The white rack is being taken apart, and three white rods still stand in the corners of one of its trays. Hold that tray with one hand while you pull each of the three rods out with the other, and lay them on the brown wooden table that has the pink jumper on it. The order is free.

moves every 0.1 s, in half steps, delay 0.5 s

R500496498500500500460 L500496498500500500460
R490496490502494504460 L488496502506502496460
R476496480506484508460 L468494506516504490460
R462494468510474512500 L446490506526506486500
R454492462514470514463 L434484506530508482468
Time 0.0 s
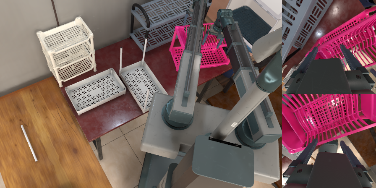C559 R628799524500600500597500477080e631737499 L603800565500600500597500477080e597737540

R452492460514468516500 L428480502532508480500
R450490460514466518500 L422474494534508480500
R450488462514466518500 L420468476534510482500
R450486460514466516500 L418464458532510482500
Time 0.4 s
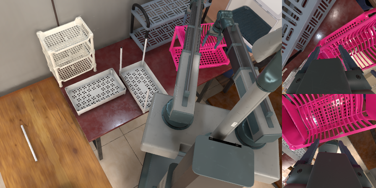C559 R624799521495600503599505488053e630737494 L597799566506599510597497474051e588737535

R450486460512468516500 L418464444530510484500
R450484460512468516500 L420464434526510486500
R452482460514466518500 L424466428524510488500
R450480458514466518500 L428466424522508488500
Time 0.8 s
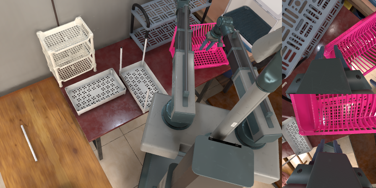C559 R614798513481598510598517513030e629737482 L581795565521592532594490466034e567737519

R450480456514466516500 L430466420520508490500
R450480456514466516500 L432468416520508490500
R450478456514466516500 L432468416518508492500
R450476456512466516500 L434468416518508492500
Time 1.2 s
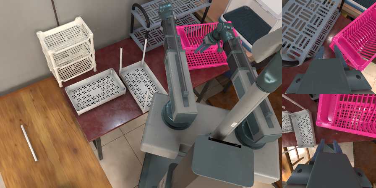C559 R603795505467594512589526537030e628737472 L564788552533582547590488457034e547737497

R452476456512466516500 L434468414518510492500
R452476456514466518500 L436468414516508492500
R452474454514468518500 L438468414516508492500
R454474454514468516500 L440470416516508494500
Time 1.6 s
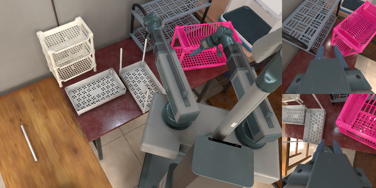C559 R594792497455589512576531558030e627737466 L552782537541573555587488452034e535737481

R456474454512468516500 L440468416516508494500
R454474454512466516500 L440468414516508494500
R454474454514466516500 L438468412516508494500
R454474452514466516500 L438468412514508494500
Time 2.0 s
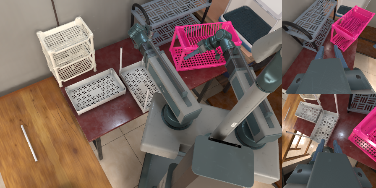C559 R582787486441580506552532579030e625737458 L536775517549561562582490444034e518737456

R456472452514468516500 L438466412514508492500
R456472452514468516500 L438466412514506494500
R458472450514466516500 L440468414516506494500
R458472450512466518500 L444468418514508494500
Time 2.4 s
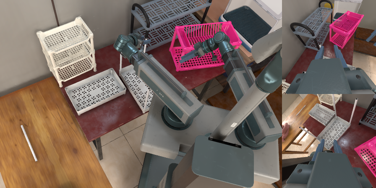C559 R573782477432573498528529592030e622737454 L523769499555551566579494439034e506737440

R458474450512466518500 L450474430512508494500
R458474452514466518500 L460478444508506496500
R460474452514468518500 L476486464506504498500
R462474450512468518500 L490492484
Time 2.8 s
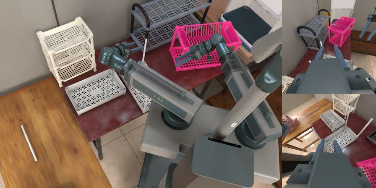C559 R565778468426566489506522597030e619736451 L512763483560543568576497435034e497736428

R462476450512468516500
R464478454512468516500
R470480460512474514500
R478484468508480512500
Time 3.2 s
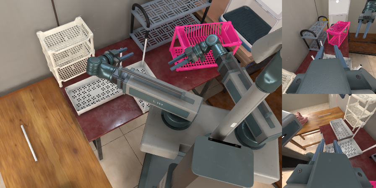C559 R554772457422557475476510597030e613737449 L501758469564534569573500432034e485737416

R488488478506486508500
R496494490
hold
hold
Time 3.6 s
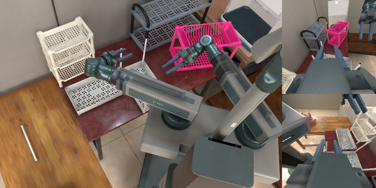C559 R547769447423551462455498589030e606737448 L501758468565534568573501431034e484737416

hold
hold
hold
hold
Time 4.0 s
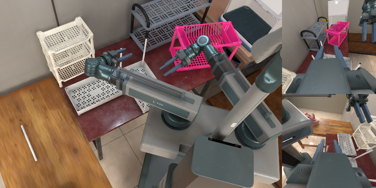C559 R545767444423549458450495586030e604737448 L501758468565534568573500431034e484737416

R504496498
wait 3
R502500500
R502504500e500506502 L504502498e500506500
R502512498e500516502 L504512498e500516500
R502522498e500524500 L502522498e500524500
R502530498e500532502 L502530500e498532500
R502536500e500538502 L502536500e500538500
R502544498e498542500 L502544498e500542500
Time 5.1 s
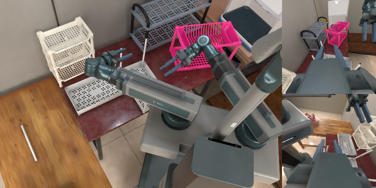C559 R545767444423549458450495586030e605737448 L501758468565534568573500431034e484737416

R502552498e498546500 L502550498e500546500
R502556498e496546500 L502554498e502546502
R502552500e498546500 L502552498e500546502
R502550500e498546502 L502550498e500546500
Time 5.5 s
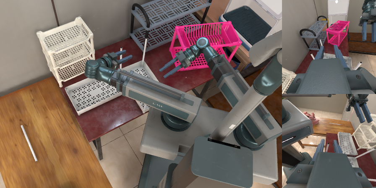C559 R545772444423549458450495586030e604741448 L501763468564534568573500431034e485741416

R502550500498500504500e498546500 L502550498e500546500
R502550498e500546500 L502548500e500546500
R502548498e500546500 L502548500e500546500
R502548498e500546500 L502548498502500496500e500546500
